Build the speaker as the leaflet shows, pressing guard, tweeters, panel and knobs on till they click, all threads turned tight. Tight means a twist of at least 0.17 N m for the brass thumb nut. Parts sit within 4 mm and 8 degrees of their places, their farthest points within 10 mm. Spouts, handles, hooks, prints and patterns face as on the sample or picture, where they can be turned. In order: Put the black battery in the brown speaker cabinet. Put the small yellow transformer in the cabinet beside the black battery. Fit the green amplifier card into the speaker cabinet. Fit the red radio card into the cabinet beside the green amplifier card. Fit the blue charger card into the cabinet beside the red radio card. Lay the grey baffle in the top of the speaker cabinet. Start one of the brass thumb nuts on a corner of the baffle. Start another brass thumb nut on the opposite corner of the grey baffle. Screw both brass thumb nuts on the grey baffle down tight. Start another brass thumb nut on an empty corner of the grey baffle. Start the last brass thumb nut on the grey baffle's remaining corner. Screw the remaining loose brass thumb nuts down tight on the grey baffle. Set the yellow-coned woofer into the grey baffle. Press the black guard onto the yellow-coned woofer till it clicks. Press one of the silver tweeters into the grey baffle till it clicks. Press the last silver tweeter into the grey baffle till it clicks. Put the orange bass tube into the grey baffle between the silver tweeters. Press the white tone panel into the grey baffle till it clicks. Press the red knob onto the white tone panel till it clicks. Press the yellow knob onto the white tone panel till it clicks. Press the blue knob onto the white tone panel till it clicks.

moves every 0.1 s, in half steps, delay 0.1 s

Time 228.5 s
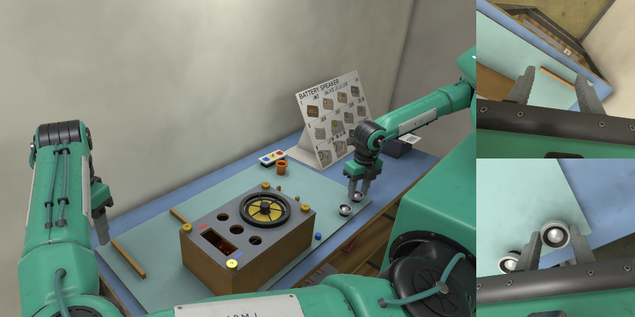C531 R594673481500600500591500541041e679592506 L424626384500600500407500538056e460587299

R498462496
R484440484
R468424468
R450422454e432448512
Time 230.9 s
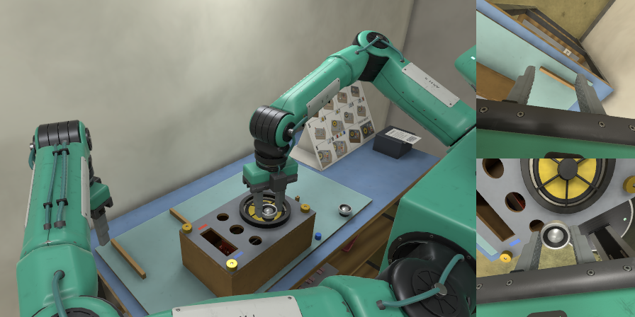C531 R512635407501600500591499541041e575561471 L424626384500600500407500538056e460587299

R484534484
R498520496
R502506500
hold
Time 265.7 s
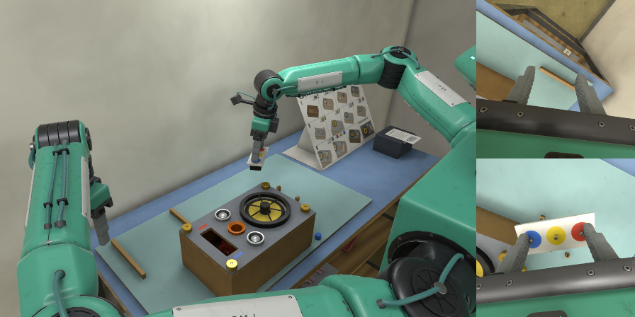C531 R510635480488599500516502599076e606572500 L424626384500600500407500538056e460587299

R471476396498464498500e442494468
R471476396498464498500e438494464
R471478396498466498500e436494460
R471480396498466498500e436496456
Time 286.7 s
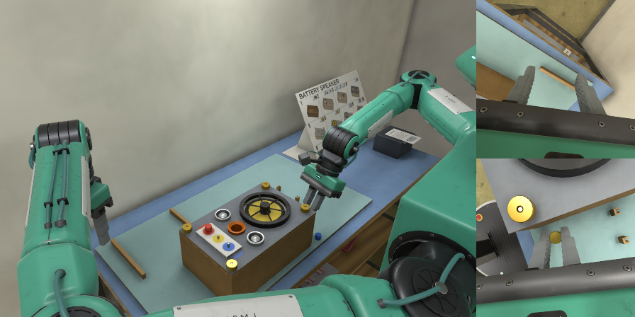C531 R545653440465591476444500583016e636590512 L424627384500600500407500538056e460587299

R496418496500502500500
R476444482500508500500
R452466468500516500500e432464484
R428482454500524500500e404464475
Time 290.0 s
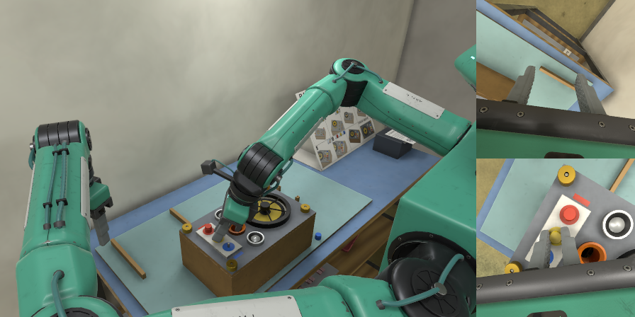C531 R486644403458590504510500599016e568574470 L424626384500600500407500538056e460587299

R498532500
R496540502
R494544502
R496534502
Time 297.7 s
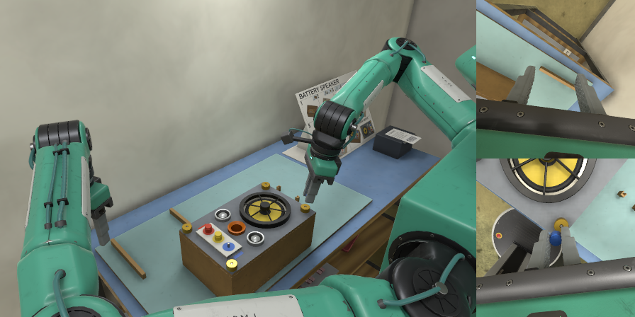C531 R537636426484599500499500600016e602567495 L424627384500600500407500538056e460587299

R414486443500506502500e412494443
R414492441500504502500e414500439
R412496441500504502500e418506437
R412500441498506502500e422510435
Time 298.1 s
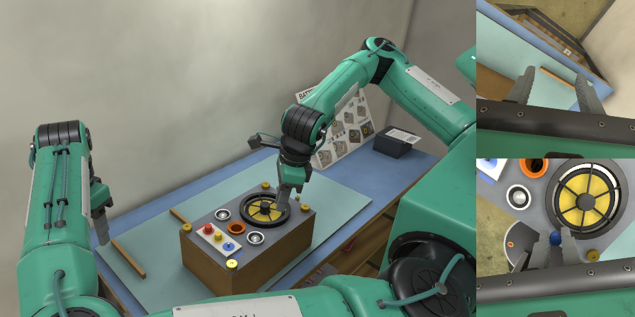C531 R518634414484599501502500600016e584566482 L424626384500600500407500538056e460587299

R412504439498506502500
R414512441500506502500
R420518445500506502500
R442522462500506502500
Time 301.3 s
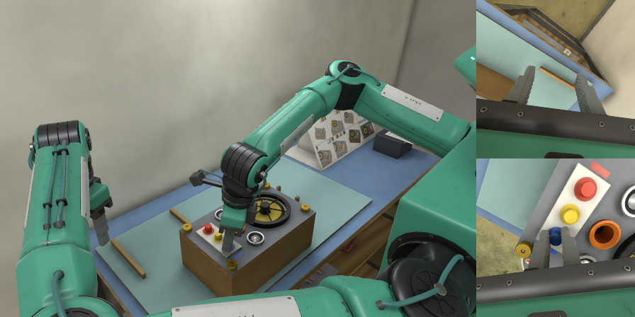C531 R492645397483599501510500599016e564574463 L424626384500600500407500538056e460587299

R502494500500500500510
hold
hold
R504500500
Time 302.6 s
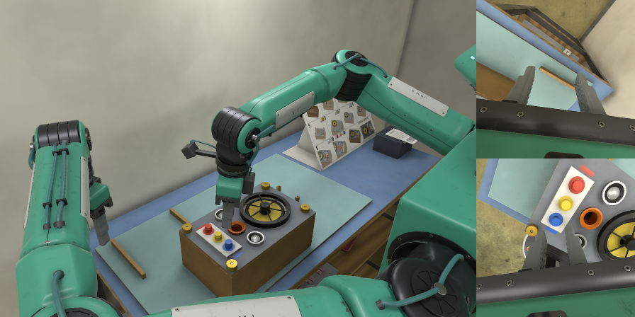C531 R493623397493600500510500599026e565566460 L424626384500600500407500538056e460587299

R506434498500500488540
R506460500498500490540
R504480500498500494522
hold
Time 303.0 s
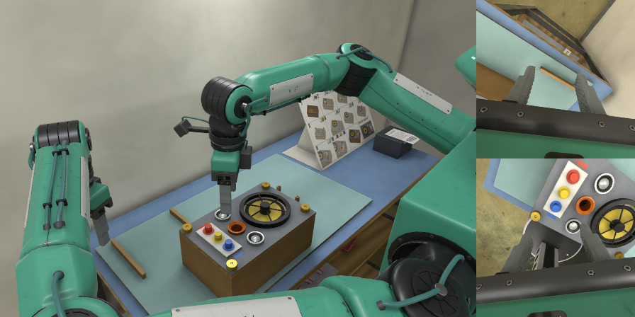C531 R493613397500600499510501599070e565562457 L424626384500600500407500538056e460587299

hold
R504500500
hold
hold
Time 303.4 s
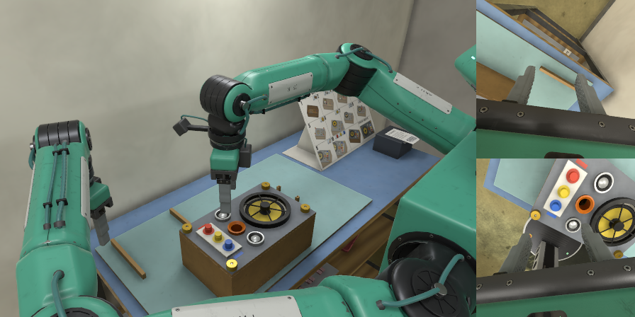C531 R493613397501600500510500599070e565562457 L424626384500600500407500538056e460587299

hold
hold
hold
hold
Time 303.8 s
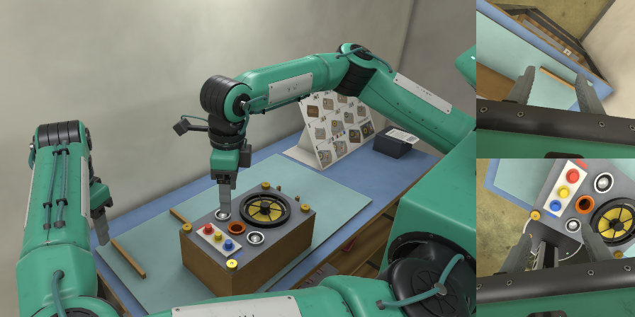C531 R493613397501600500510500599070e565562457 L424626384500600500407500538056e460587299

done
